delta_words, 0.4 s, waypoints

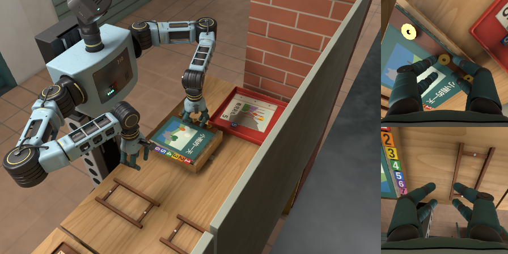R -228 898 723, 0 100 0, -44 0 -90, 31, tips 19 -24 131, 19 23 131, -19 24 131, -19 -23 131. L -22 955 964, -1 100 0, 99 1 12, 26, tips 19 22 131, 19 -21 131, -19 -21 130, -19 21 130. Base. Camera 1048, -3 71 70, 100 5 0

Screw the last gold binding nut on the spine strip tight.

R right 0 open 1t500500500i500499500m500500499r500500500 L right 14 down 2 away 11 ccw 58 close 11t499496500i500506498m500505499r500494499 B500500500
